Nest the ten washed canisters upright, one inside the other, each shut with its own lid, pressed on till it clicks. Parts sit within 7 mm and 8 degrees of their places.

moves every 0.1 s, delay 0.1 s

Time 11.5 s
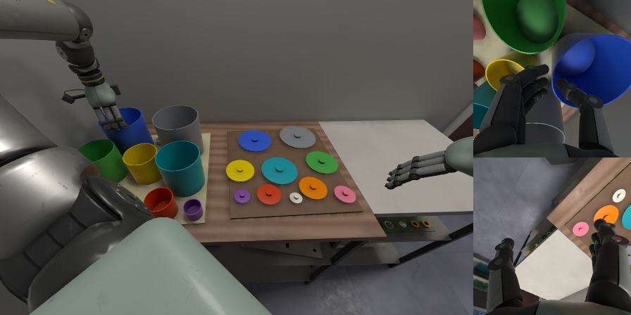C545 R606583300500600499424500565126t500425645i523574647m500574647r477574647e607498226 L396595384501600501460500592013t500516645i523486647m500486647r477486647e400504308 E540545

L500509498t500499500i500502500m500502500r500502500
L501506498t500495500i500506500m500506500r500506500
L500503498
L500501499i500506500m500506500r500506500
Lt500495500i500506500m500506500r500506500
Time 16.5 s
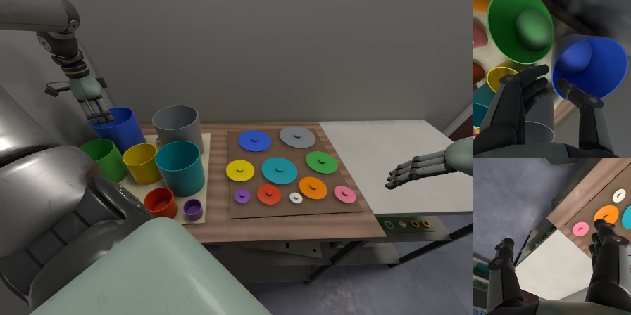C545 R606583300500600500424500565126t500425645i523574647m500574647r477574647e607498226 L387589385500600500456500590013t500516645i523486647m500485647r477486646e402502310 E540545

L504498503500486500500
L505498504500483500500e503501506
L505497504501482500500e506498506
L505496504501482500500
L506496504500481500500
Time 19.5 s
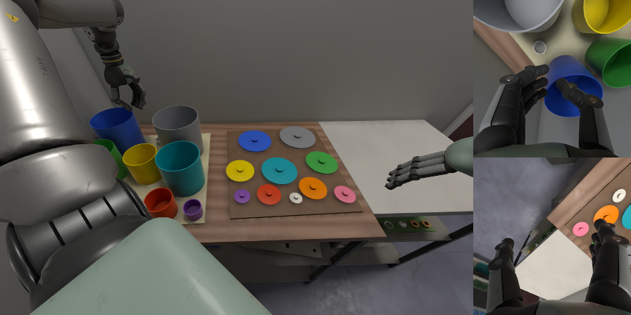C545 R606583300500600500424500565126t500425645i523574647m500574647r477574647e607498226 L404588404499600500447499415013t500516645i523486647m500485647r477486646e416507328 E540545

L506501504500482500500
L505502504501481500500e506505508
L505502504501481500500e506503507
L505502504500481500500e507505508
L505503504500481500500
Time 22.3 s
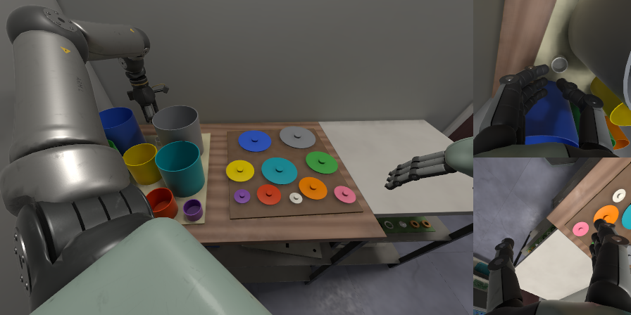C545 R606583300500600500424501565126t500425645i523574647m500574647r477574647e607498226 L413612414500600498539499408013t500516645i523486647m500485647r477486646e420523340 E540545

L501519498
L501511498
L500504498
hold
hold
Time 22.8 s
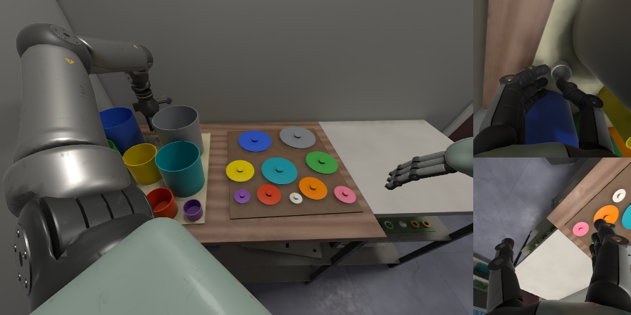C545 R606583300500600500424500565126t500425645i523574647m500574647r477574647e607498225 L413622414500600499540499408013t500516645i523486647m500485647r477486646e418528341 E540545

hold
hold
L500501498
L500504498
L500509498
L500512498
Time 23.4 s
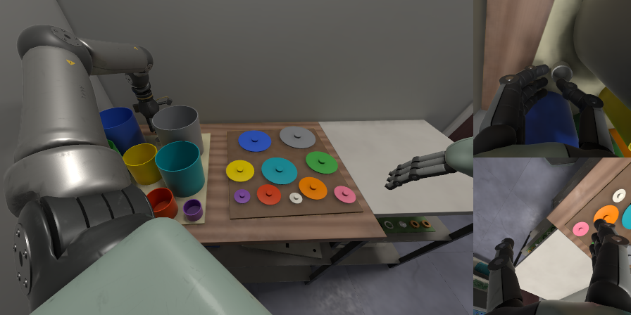C545 R606583300500600500424500565126t500425645i523574647m500574647r477574647e607498226 L413624414500600499539499408013t500516645i523486647m500485647r477486646e417528341 E540545

L500513498
L500511498
L500510498
L500507498t500499500i500502500m500503499r500501500
L500505498t500496500i500505500m500506499r500504500
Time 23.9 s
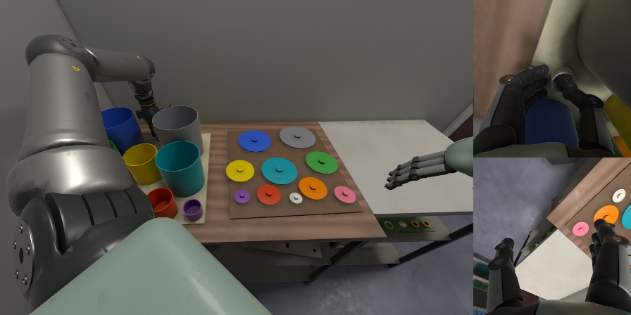C545 R606583300500600500424501565126t500425645i523574647m500574647r477574647e607498226 L413631414500600499540499408013t500516645i523486647m500485647r477486646e417532342 E540545

L500502499m500505500
L500500499t500496500i500505500m500504500r500504500
Lt500496500i500505500m500504500r500504500
Lt500496500i500505500m500505500r500504500
Lt500496500i500504500m500505500r500504500
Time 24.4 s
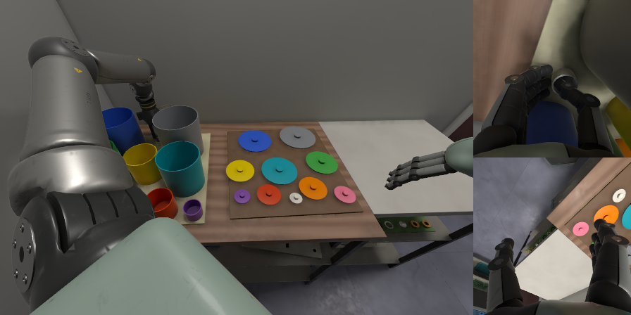C545 R606583300500600500424500565126t500425645i523574647m500574647r477574647e607498225 L413632414500600499540499408002t500511645i523492647m500492646r477491646e417533342 E540545

Lt500500501i500503500m500501500r500504500
Lt500492496i500504498m500504497r500503498
L500499498t500483491i500508496m500509495r500507496
Lt500477486i500511494m500513494r500510495
L500498498t500480488m500515493r500508496
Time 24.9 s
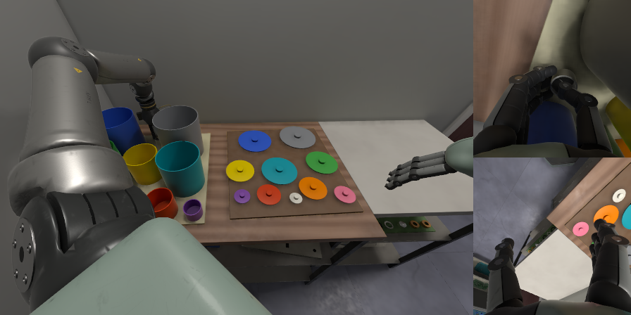C545 R606583300500600500424500565126t500425645i523574647m500574647r477574647e607498226 L413633414500600499540499408000t500506643i523500644m500492647r477498644e417533342 E540545

L500494498t500483490i500506497m500519491r500506497
L500488498t500484491m500520491r500505498
L501479498i500504498
L500470498
L500460498
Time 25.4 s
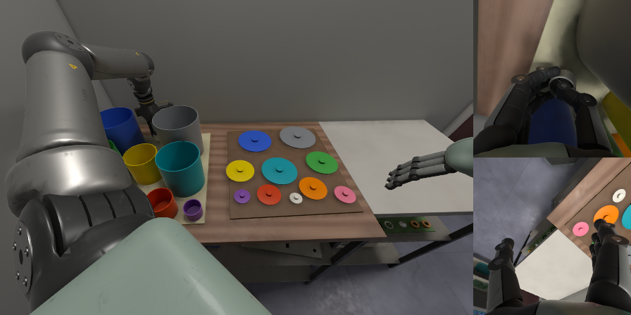C545 R606583300500600499424501565126t500425645i523574647m500574647r477574647e607498225 L413626414500600499539499408000t500504642i523503643m500491647r477500643e417530341 E540545

L500452498
L500448498
L500448497
L500448498e521475498
L500451498e525474498
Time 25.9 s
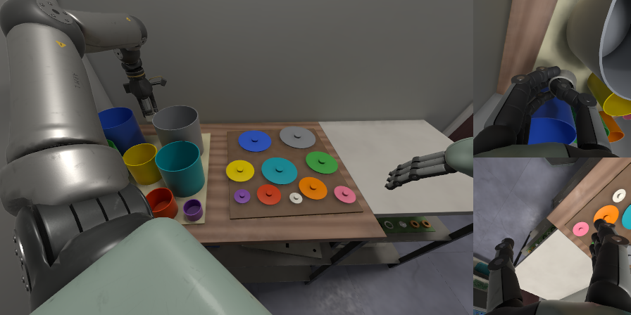C545 R606583300500600499424501565126t500425645i523574647m500574647r477574647e607498226 L413600414500600499539499408000t500504642i523503643m500491647r477501643e421519339 E540545

L500457498t500484491m500521490r500505497e525480500
L500466498
L500477498
L500486499
L500493498
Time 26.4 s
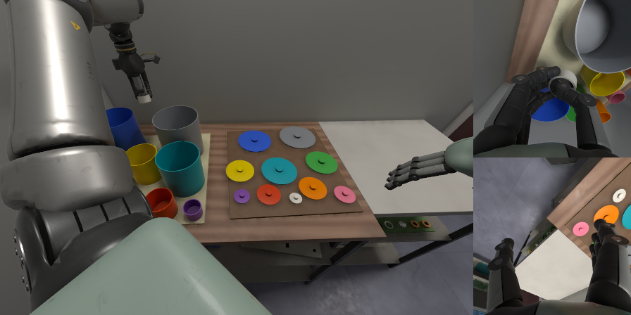C545 R606583300500600499424500565126t500425645i523574647m500574647r477574647e606498226 L412582414500600499539499408000t500504642i523503643m500491647r477501643e430509338 E540545

L500497498
hold
hold
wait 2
B499494500
B497483501
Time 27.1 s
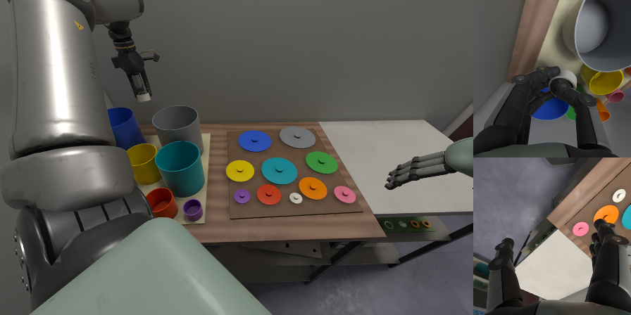C546 R606583300500600499424501565126t500425645i523574647m500574647r477574647e607498225 L413582414500600499539499408000t500504642i523503643m500491647r477501643e432508337 E540545

Lt500485492i500503499m500522489 B496471502
B494461502
B493452502
B492444503
B491439503
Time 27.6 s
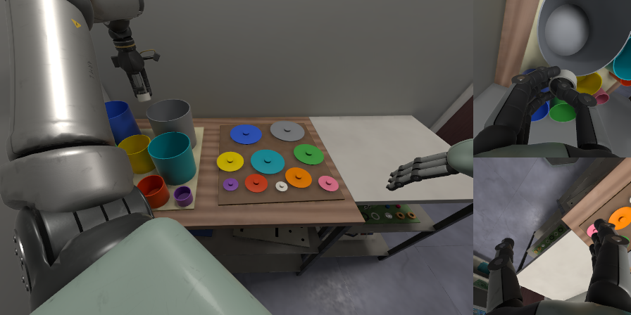C545 R606583300500600500424500565126t500425645i523574647m500574647r477574647e605498227 L413581414500600499539499408000t500505643i523503643m500492647r477501643e430508339 E540545

B490437503
B491437503
B491438503
B491443503
B492449503
